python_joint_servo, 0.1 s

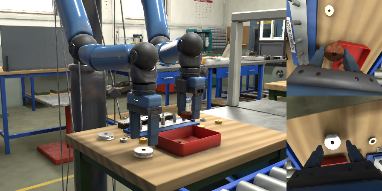R joints -2 23 71 0 -94 -88, 577 -194 930, 0 0 -100, -100 -1 0, 67. L joints -23 23 77 0 -100 -67, 533 23 959, -1 0 -100, 100 0 -1, 53. Torso joints 822. Base. Camera 1235 -698 1191, -78 60 -17, 61 80 0
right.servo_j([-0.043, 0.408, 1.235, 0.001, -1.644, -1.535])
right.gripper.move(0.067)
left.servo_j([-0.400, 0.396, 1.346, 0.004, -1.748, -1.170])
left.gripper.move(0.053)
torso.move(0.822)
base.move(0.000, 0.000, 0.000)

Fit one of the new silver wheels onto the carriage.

right.servo_j([-0.044, 0.407, 1.236, 0.000, -1.644, -1.533])
left.servo_j([-0.404, 0.531, 1.120, 0.003, -1.651, -1.167])
left.gripper.move(0.042)
